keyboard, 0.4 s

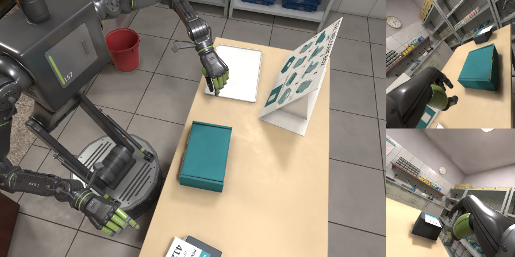R -166 821 217, 76 54 -36, 42 -83 -36, 16, tips 15 25 124, 15 68 125, 7 43 74, -10 40 66, -21 39 60. L 80 800 698, 14 95 -27, -45 31 84, 11, tips 15 -28 125, 16 -65 125, 6 -43 74, -10 -40 66, -22 -39 60. Base. Camera 1759, 0 83 55, 100 0 0

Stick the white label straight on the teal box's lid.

R> d47 f46 s25 x1 index 0 -1 0 L> x1
